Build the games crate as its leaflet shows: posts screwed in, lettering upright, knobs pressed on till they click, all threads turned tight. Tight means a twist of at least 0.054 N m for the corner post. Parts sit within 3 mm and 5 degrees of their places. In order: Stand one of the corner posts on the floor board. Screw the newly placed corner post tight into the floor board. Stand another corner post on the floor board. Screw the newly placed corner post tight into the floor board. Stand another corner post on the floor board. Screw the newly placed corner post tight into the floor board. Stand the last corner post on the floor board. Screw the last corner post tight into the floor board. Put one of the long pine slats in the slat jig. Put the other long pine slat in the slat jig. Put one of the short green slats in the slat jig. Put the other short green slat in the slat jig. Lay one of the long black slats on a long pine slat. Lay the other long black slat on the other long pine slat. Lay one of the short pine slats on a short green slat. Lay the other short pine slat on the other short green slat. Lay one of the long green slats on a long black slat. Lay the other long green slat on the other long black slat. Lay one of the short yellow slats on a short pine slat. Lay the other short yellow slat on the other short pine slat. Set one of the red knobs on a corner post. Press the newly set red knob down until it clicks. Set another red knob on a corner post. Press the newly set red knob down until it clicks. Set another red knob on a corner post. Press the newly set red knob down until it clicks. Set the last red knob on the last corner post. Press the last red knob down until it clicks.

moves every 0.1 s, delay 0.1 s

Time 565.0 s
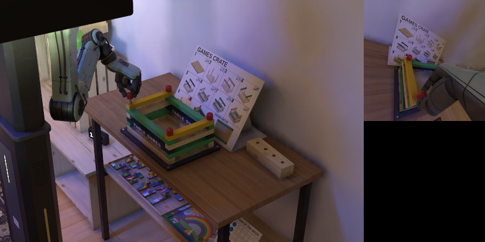C531 R448777750500600500600500493008t521536648i521574651m508554575r487552567e401743664

R498509499
R498508499
R498507499
R499505499
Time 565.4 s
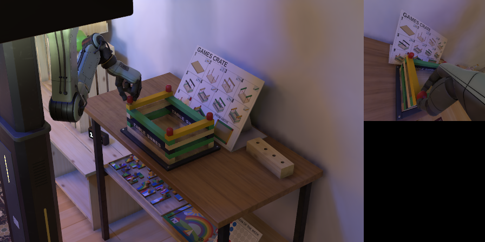C531 R448781751500600500600500493008t521536648i521574651m508554575r487552567e401742663

hold
hold
hold
hold
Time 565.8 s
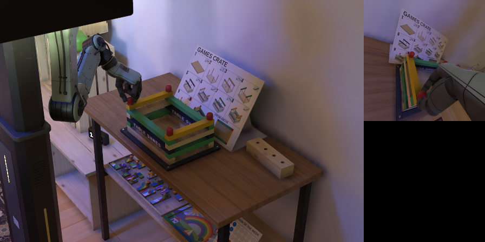C531 R448782751500600500600500493008t521536648i521574651m508554575r487552567e401742663

hold
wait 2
Rt501506499i501494498
Rt501500500i500499500
Rt500499500i500501500
